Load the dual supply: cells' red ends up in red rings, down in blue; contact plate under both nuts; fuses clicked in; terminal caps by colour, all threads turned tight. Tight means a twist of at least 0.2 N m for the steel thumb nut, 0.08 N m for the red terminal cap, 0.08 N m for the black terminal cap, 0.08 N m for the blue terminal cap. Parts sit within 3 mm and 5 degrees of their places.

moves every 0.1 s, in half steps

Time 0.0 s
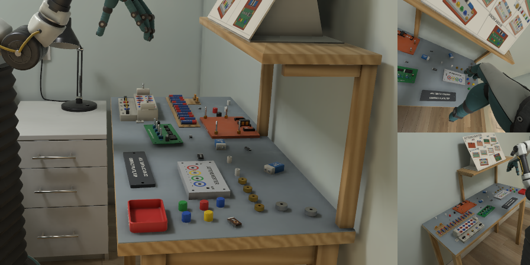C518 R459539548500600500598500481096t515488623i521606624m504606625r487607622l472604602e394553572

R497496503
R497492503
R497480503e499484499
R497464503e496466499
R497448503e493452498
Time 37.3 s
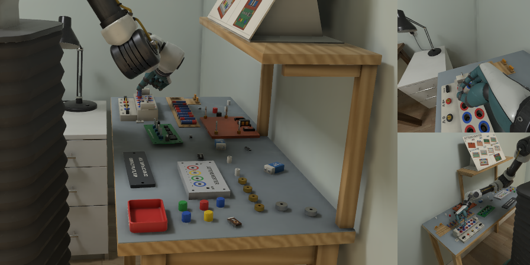C518 R456600677434571525535500594002t515535624i516559626m506544566r490542559l479541553e462553564

R497528500
R497520500
hold
hold
hold
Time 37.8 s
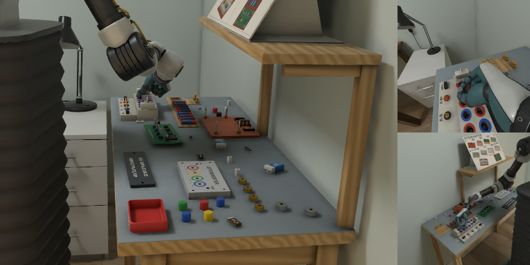C518 R456605677434571525535500594002t515535624i516559626m506544566r490542559l479541553e460555565

Rt500504499i500496499
R499498501t500501500i500499500
Rt500499500i500501500
Rt500498500i500502500
hold
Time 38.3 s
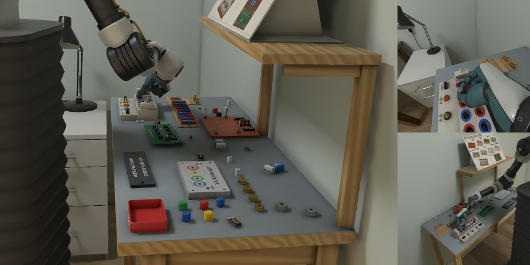C518 R456605677434571525535500594005t515533625i516561626m506544566r490542559l479541553e460555565

hold
R497496500m500500501r500499501l500499501
R497490500m500499503r500498503
R499482501500498497500m500499505r500498503l500499502
R500468503496494487500m500500505r500498503
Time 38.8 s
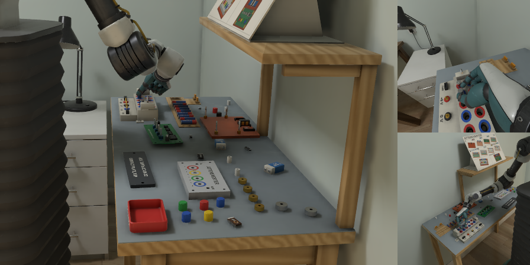C518 R456603677435572524534500594005t515532624i516562626m506543570r490540562l478540555e460554565

R505458509491490473500m500500504r500500502l500500502
R518458519485482450500r500500502l500500502
R531468529480474430500m500500502r500500502
R538482533479472420500r500500502l500500502
R540496533483472419500
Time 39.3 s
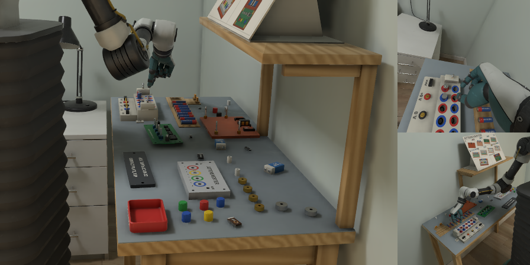C518 R465597682479598503516501599005t515532624i516562626m506543574r490540565l478540558e455557577

R540508533487470418500
R542516532492470416500l501499502
R540524528496472418500
R536532523500472419500
R528540518503474425500
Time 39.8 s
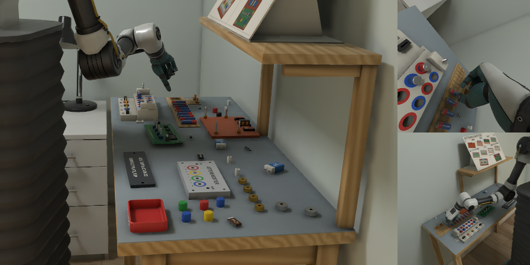C518 R479602689548588502492503600005t515532624i516562626m506543574r490540566l479539560e437562589

R520544512504478438500
R510536504505484459500
R500526500503490477500
R496512499502496490500
hold
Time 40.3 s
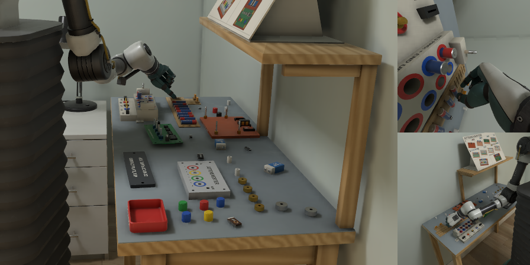C518 R481609691569572509483504599005t515532624i516562626m506543574r490540566l479539560e430564588

hold
R499500499
R500512500
R500526500500498500500
R500526500
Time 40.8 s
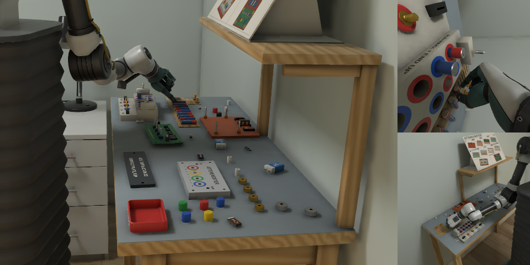C518 R482613691569572509482504598005t515532624i516562626m506543574r490540566l479539560e430564589

R499518499
R497506500
R497500500
hold
hold
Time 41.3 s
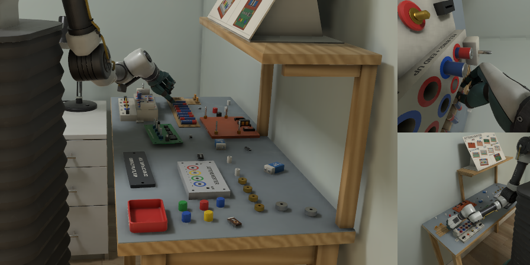C518 R482614691569572510482504598005t515532624i515562626m506543574r490540566l479539560e430564589

hold
Rt500505500i500494500
Ri501494500
Rt500501500i501493500
Rt501504498i501495498
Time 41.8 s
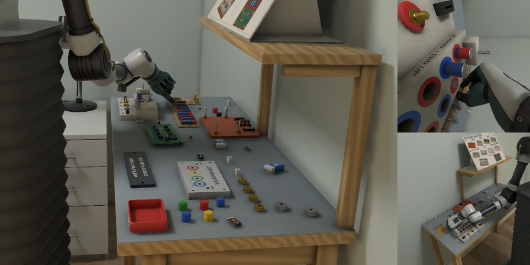C518 R481614691569572510482503598003t515533625i516559627m506543574r490540566l479539560e430564589

Rt501509497i501491497m500500498r500501499l500500498
Rt502514496i502488495m500500497r500500497l500500497
R499496499i502487495m500500497l501500497
R499488499t501513496m500500497r500500497l501500497
R500476497499498504500t501511497i502489497m500500497r500500497
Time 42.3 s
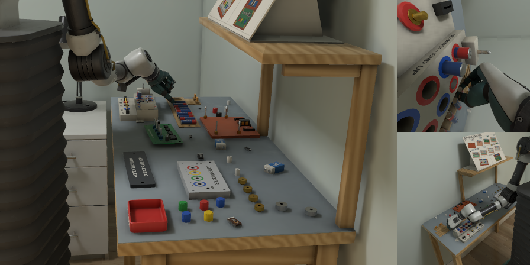C518 R481613691568572510482504598001t515534624i516558626m506544570r491540562l479539556e430564589

R499464493498496516500t500507498i501493498m500500497l500500498
R493458484495492530500i501494498m500500497r500500497l500501498
R484456471491488542500m500500497r499501498
R478454463488484551500t501507498i501493498l500501499
R473454454485480556500t501508498i501492498r499502499l500501499
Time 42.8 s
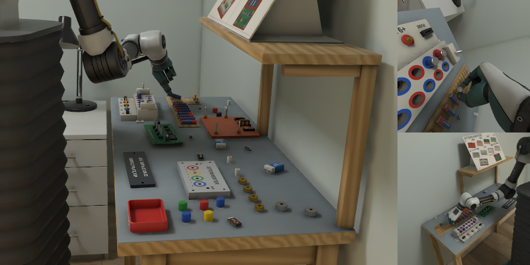C518 R477604684540591509471503596002t515534625i516559626m506544566r490540559l479540554e441562583

R468456450482480559500t501510497i502490497m500501498
R464460446478480563500t501511497i502489496r500501498l500501498
R463462444473478565500t501512496i502488496m500501498r500501498
R464466443469478566500t501513496m500500498
R464470443465478567500i502488496r500501499
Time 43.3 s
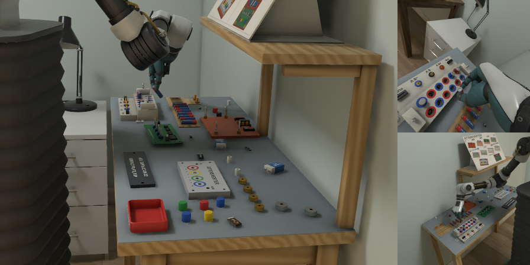C518 R466596669486599490452502588002t515535624i516558626m507545564r490542557l478541552e467550576

R464478446460478569500
R467486454458478568500r500501499
R474498467461480560500
R483510483469484543500
R490516493481490527500
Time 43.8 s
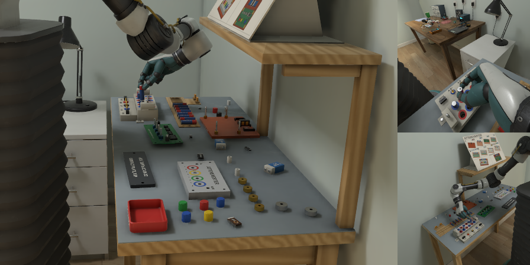C518 R459595659447573457437500577002t515535624i516558626m507545563r490543556l478541551e469546590

R494514497t501509497i501491497
R497508497t501508498i500492498
Rt501506498i500494498m500500501r500499501l500500501
Rm500500502r500499502
Rm500500503r500499502l501499502
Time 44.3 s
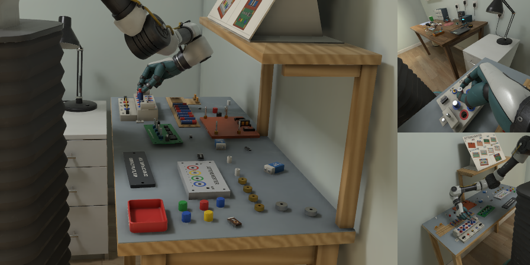C518 R458596659446571455436500577002t515534624i516558626m507545564r490542557l478541552e467546594

Rr500500502
R499498499500500500500
R501500499501500504500
R501504499
R500510497
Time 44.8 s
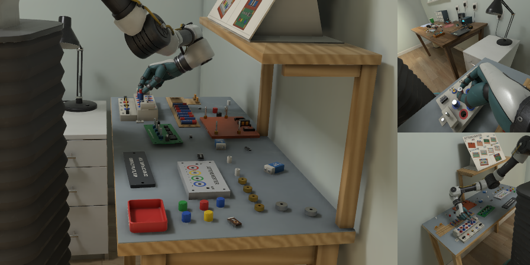C518 R459598659444570456436498577002t515534624i516558626m507545566r490542559l479541553e467546595

R499520499
R497528500
R497530500
R499524499500500500500
R499514499
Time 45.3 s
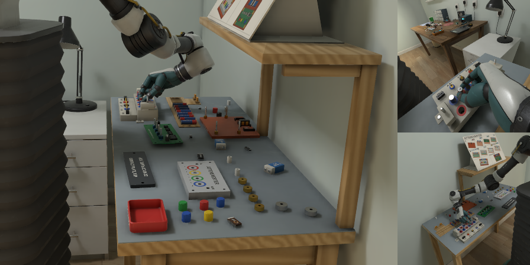C518 R459604659444570456436498577002t515534624i516558626m507545566r490542559l479541553e464546599

hold
hold
hold
Rt500503499i500497499
Rt500499500i500499500
Rt500498500i500502500
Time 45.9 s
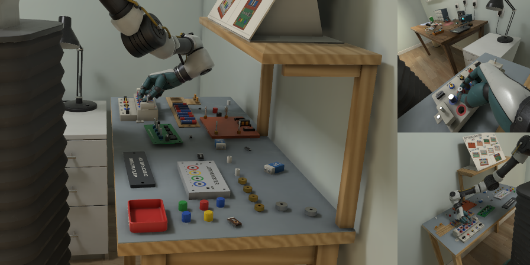C518 R459605659444570456436498577003t515533624i516559626m507545566r490542559l479541553e464546600

Rt500498500i500503500
hold
Ri499503500m500500501r500500501l500500501
R499494499t500501500i499501500m500500502r500498503
R497488500r500499504l500500503
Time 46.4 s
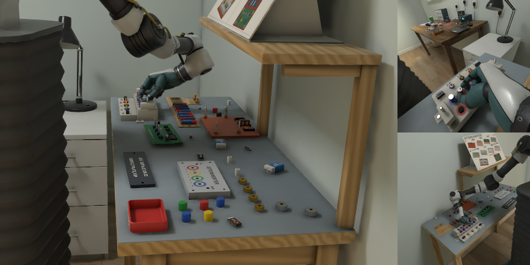C518 R459605659444570456436498577007t515532624i515562626m507545568r490541561l478540554e464546600

R499480499503502497500i500499500m500500502r500499505l500500503
R499476499507504490500m500500502
R506474503516508479500l500500502
R513478510525514465500m500500502r500500501
R521484522533520451500m499500502r500500501
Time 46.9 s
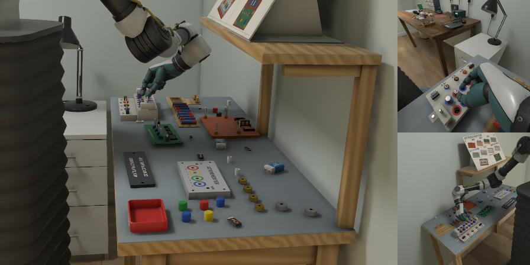C518 R462601661456585470442499581005t515532624i515561626m507545570r490540565l478540558e468547587

R529490533538522439500m499500502l500499501
R533496540538524433500m500500502
R534502545535524433500m500500502
R532508544531522434500l501499501
R532512544527522435500m500499501
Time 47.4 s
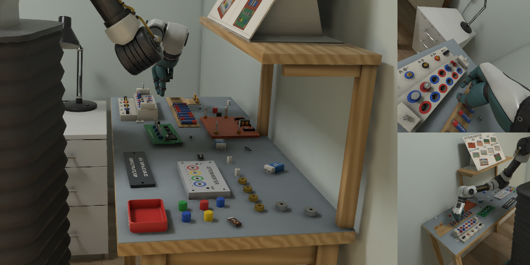C518 R473602673509600503460501592005t515532624i515561626m506544573r490540566l479539559e464552573

R530516540522522437500m500499501
R529520539520522437500
R526522536515520438500
R519524529511518445500
R509524521508516451500
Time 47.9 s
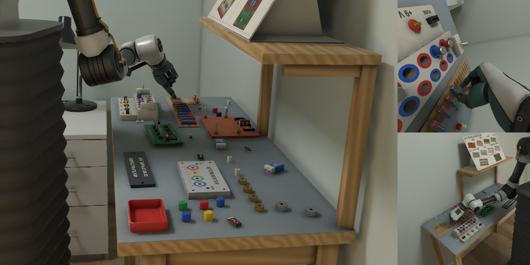C518 R482607682558581511478503598005t515532624i515561626m506544574r490540566l479539560e440564578

R503520514505510465500
R498514507503506477500
hold
hold
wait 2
R497498500
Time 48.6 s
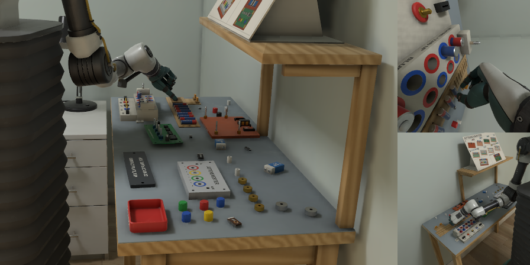C518 R483609683569572510483503598005t515532624i515561626m506544574r490540566l479539560e432565580

R497500500
hold
R497498500
hold
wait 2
R497510500
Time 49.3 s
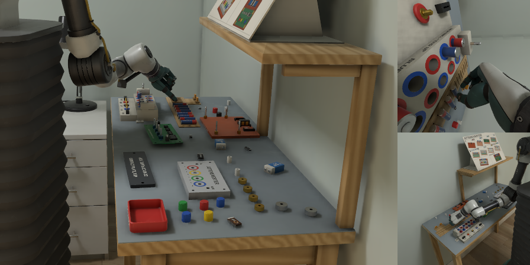C518 R483609684569572510483503598005t515532624i515561626m506544574r490540566l479539560e432565580

R499524501
R500526500
R500516500
R497508500
R497500500
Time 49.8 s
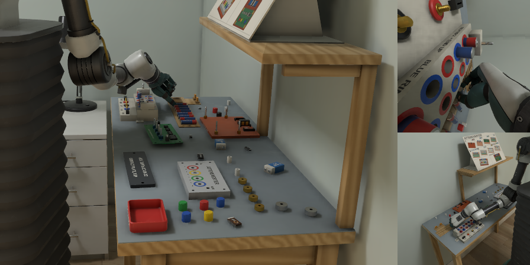C518 R483614684569572510483504598005t515532624i515561626m506544574r490540566l479539560e432565581

hold
Ri500501499
hold
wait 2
R500496500
hold
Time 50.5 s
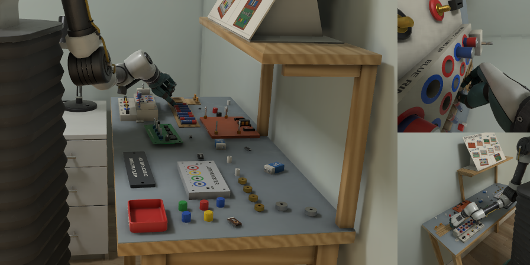C518 R483615684569572510483503598005t515532624i516561625m506544574r490540566l479539560e432565581

hold
hold
Rt500505500i500497501
hold
Rt500501500i500496500
Rt501503499
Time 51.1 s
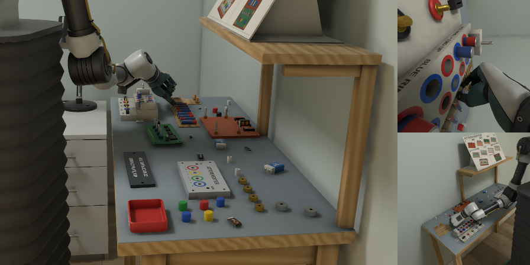C518 R483614684569572510483503598003t515533625i515560626m506544574r490540566l479539560e432565581

Rt501507498i501493498m500500499r500500499l500501499
Rt501512496i502490496m500500497r500500497l500500497
R499494499t501513496i502488496l501500497
R499486499t501513496m500500497r500500497l501500497
R499476499500500506500m500500497r500500497l501501497
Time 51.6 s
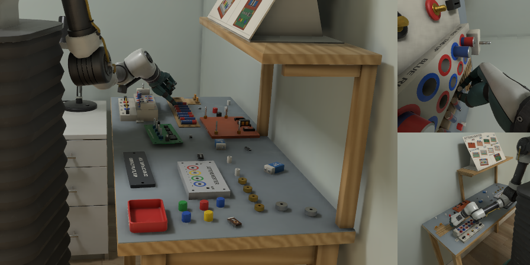C518 R483613684568572510483503598001t515535624i516559625m506544571r490540562l479539556e432565581

R497466494497496517500m500500497
R492460489494492531500m500500497r500500497l500500498
R483456483491486542500m500500497r500500497l500500498
R475456477488482551500
R468456473485480556500m500500497r499501498l500501498
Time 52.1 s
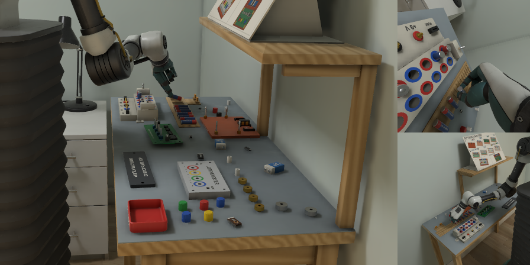C518 R479605680544589510473503596001t515535624i516559626m506544567r491540559l479540553e444562577

R462458470482480562500
R460462470476480565500
R460464470472478566500m500501498r500501499l500501499
R460468470469478566500
R457472469465478570500
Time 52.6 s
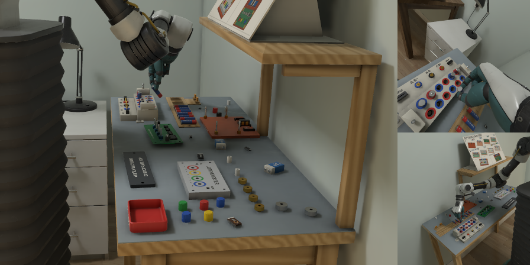C518 R466596670484598489451502587002t515535624i516559626m507545563r490542557l478541551e467550577

R458478474460476571500r500501499
R465488481459478567500
R472500488464480554500
R482510495474486539500
R490514498483492522500
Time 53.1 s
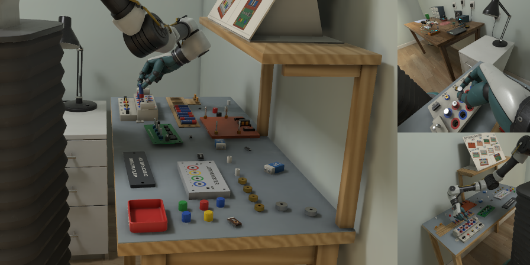C518 R458595666447573457437499578002t515535624i516559626m507545563r490542556l478541551e465546598

R496512499
R497508497497498503500
hold
hold
hold
R500498500
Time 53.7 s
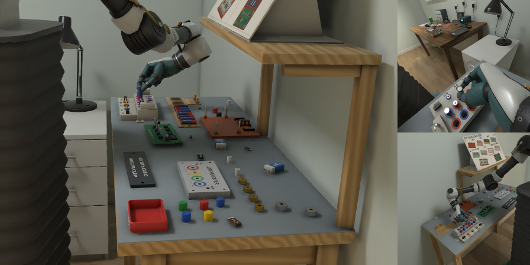C518 R457597665445570455436499577002t515535624i516559626m507545563r490542556l478541551e463545603

R501500499
R500506497
R499514496
R497524497
R499530499
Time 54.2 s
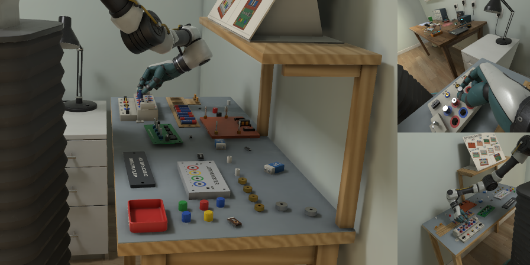C518 R458599665445570455436499577002t515535624i516559626m507545563r490542556l478541551e462545605

R497528500
R497520500501500499500
R497508497
R497500497
hold
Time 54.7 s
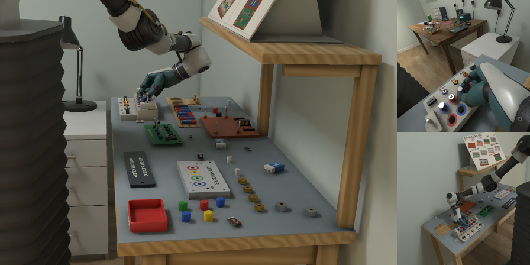C518 R458606665445571455436499577002t515535624i516559626m507545563r490542556l478541551e461544608

hold
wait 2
R497496497
R496494496
hold
R497496497
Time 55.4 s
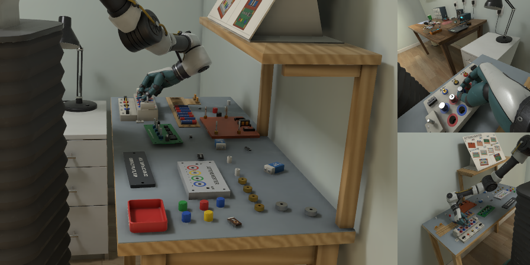C518 R458605665445571455436499577002t515535624i516559626m507545563r490542556l478541551e461544607

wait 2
Rt501506498i501494498
Rt500499500i500499500
Rt500498500i500502500
Rt500498500i500503500
hold
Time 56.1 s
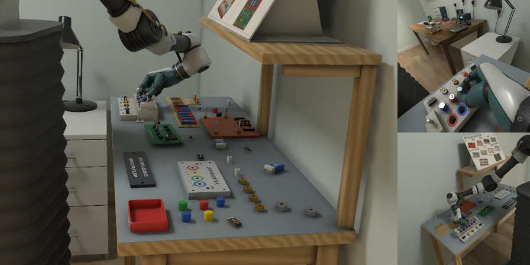C518 R458605665445571455436499577005t515533625i516561626m507545563r490542556l478541551e461544608

hold
R499492499m500498503r500500503l500500502
R497486497m500499504r500499504l500499503
R499478499501502496500m500499507r500497504l501498506
R500470497506504492500m500500506r500499505
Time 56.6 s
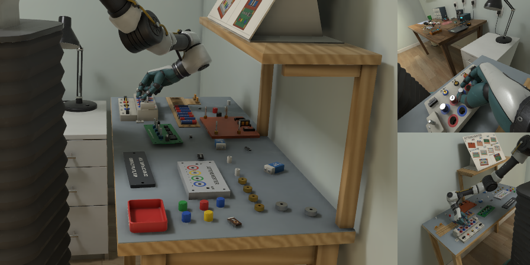C518 R458603666446572456436500577006t515532624i516562626m507544567r490541560l478540554e462545605

R506466497512506483500m500500503r500499505l500500503
R510468499519510473500m500500502r500501503l500500502
R520472503528516460500m500500502r500500502l500500502
R528478506535520447500r500500502
R535484511538522439500m500500502
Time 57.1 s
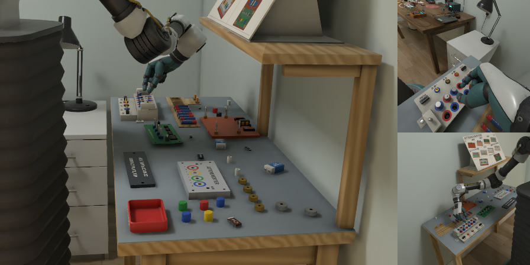C518 R463598667467591476446502584005t515532624i516562626m507543572r490540565l479540559e469548584

R538494513537524434500m500500502
R539502518534524434500
R536510521530522436500
R535516519525520437500
R534522518521520438500
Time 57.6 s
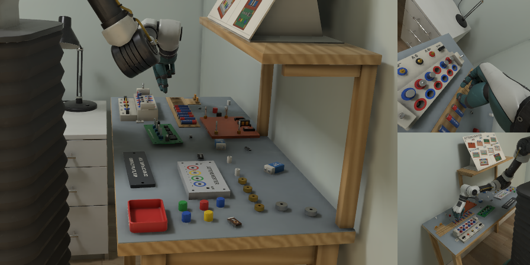C518 R476599672521598506465502594005t515532624i516562626m507543574r490540566l479540559e460555570

R532528516517522437500
R525534515512520441500
R517538512510518446500
R508536509508512459500
R501528504503508475500
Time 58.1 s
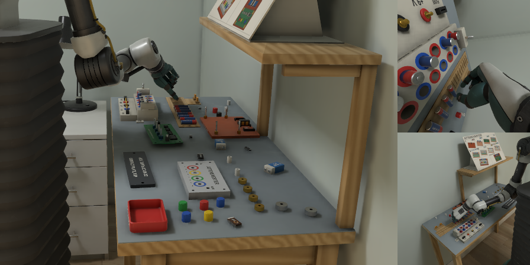C518 R484607676564576510482503598005t515532624i516562626m507543574r490540566l479540559e437565572

R497516503500504486500
hold
hold
hold
hold
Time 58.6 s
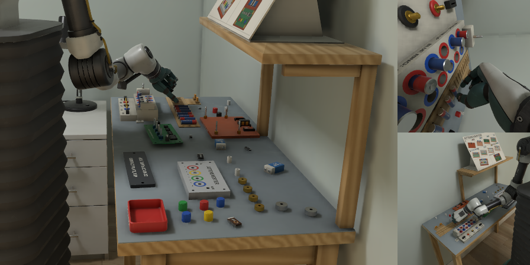C518 R484609676569572509484504599005t515532624i516562626m507543574r490540566l479540559e434565573

R500500500
hold
hold
R499498501
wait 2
R497512500500498500500
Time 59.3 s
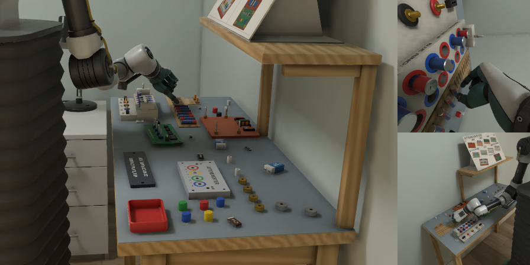C518 R484609676569572509484504599005t515532624i516562626m507543574r490540566l479540559e434565573

R497524500500496500500
R497526500
R497516500
R497508500
hold
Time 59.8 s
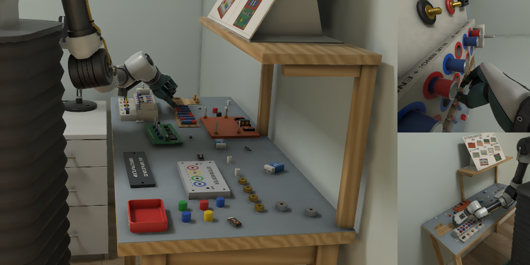C518 R484614676569572510482504598005t515532624i516562626m507543574r490540566l479540559e433565574

hold
hold
hold
hold
Rt500505500i500495500
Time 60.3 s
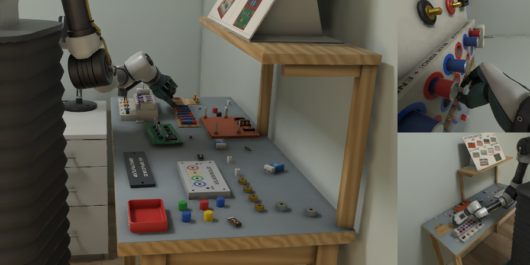C518 R484614676569572510482504598005t515532624i516562626m507543574r490540566l479540559e433565574

hold
Rt500503500i500494500
Rt501503499i501497499
Rt501507498i501493498m500500499r500500499
Rt501512496i502489496m500500497r500500497l500500498
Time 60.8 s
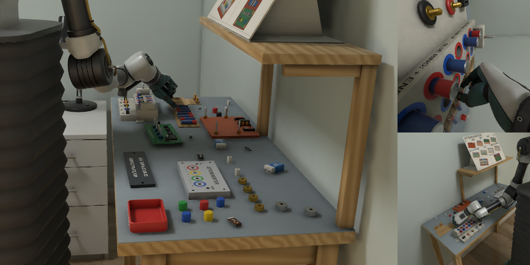C518 R484614676569572510482504598002t515534625i516559626m507543574r490540566l479540559e433565574

Rt501513496i502487496
R499492499m500500497r500500497l501500497
R500484500t502513496m500500497r500500497
R500468500498498507500t502511497i502489496m500500497r500500497l501501498
R497456500497494517500t501508498i501493498m500500497r500500497l500500498
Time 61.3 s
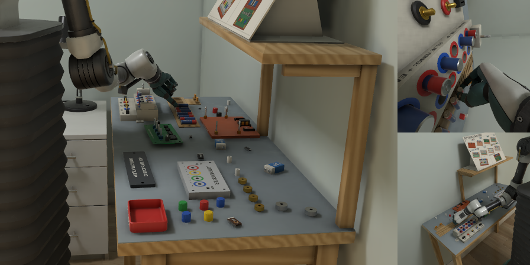C518 R484612676567573510482504598001t515535625i516558626m507544569r490540561l479540556e435565573

R490448498495488532500t501507498i501494498m500500497l500500498
R480446497491484545500r500501498l500501498
R473448495485482553500i501493498l500501499
R470452495480482558500t500509497i501491497m500501499
R470458495478480560500t501510497i502490497m500501498r499501499l500500499
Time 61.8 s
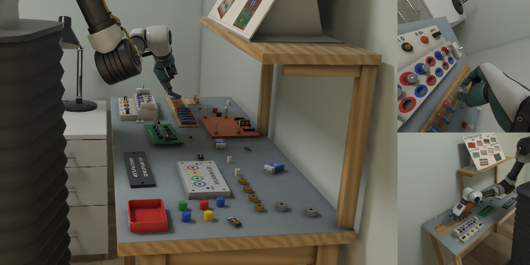C518 R479601675538592510469503595002t515534625i516559626m507544566r490541559l479541553e454558572

R469462494475480563500t501511496i502489496r499501498
R471468490472478566500t501513496i502487495m500500498l500501498
R472472488465476570500r500501498
R475478485462474570500i502488496m500500498
R479482484462474564500r500501499
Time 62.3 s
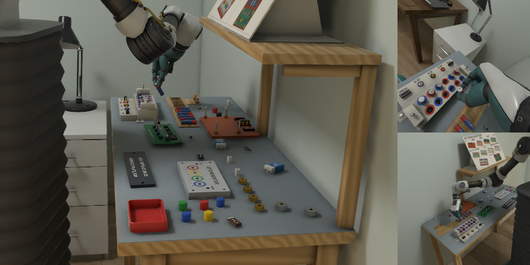C518 R469594671477596482446503584002t515535624i516558625m507545564r490542556l478542551e470546585

R482488481462476556500
R485494478465476545500
R489498466472476535500
R498504441481476524500
R506510428490478510500t502511497i502489497
